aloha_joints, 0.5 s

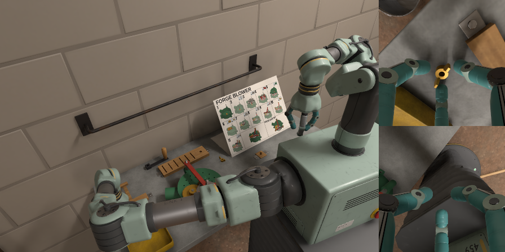R joints 112 24 -70 135 -95 117 55, 264 -79 320, 0 0 -100, -93 -37 0, 29, tips 0 -23 146, 20 11 146, -20 11 146. L joints 71 85 -92 85 -114 82 -21, 360 611 19, 0 0 -100, 100 4 0, 35, tips 0 26 147, 22 -13 146, -22 -13 147. Torso joints 273. Base. Camera -287 462 876, 78 -20 -59, -31 -94 -10
[1.244, 1.483, -1.608, 1.480, -1.981, 1.431, -0.373, 0.25, 0.000, 0.026, 0.147, 0.022, -0.013, 0.146, -0.022, -0.013, 0.147, 1.952, 0.423, -1.221, 2.352, -1.656, 2.039, 0.955, 0.21, 0.000, -0.023, 0.146, 0.020, 0.011, 0.146, -0.020, 0.011, 0.146, 0.273, 0.000, 0.000, 0.000]

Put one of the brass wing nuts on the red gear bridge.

[1.230, 1.478, -1.612, 1.473, -1.969, 1.406, -0.375, 0.25, 0.000, 0.026, 0.147, 0.022, -0.013, 0.146, -0.023, -0.013, 0.147, 1.952, 0.422, -1.222, 2.350, -1.656, 2.039, 0.955, 0.20, 0.000, -0.023, 0.146, 0.020, 0.011, 0.146, -0.020, 0.011, 0.146, 0.272, 0.000, 0.000, 0.000]
